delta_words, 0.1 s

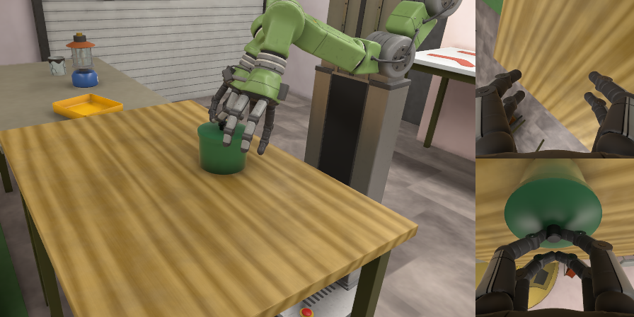R -32 365 961, -46 86 -20, 39 0 -92, 16, tips 18 -17 146, 18 15 145, -18 6 142, -18 -5 142. L 29 321 724, -26 90 -36, 33 43 84, 99, tips 19 58 146, 18 -57 147, -18 -57 147, -18 58 147. Camera 490, 2 44 90, 100 -4 0

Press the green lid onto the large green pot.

R down 4 away 1 tipaway 0 close 15t500510496i500486494m500492496r500507496 L left 1 near 1 tipaway 0 open 1i500500500m500500500r500500500
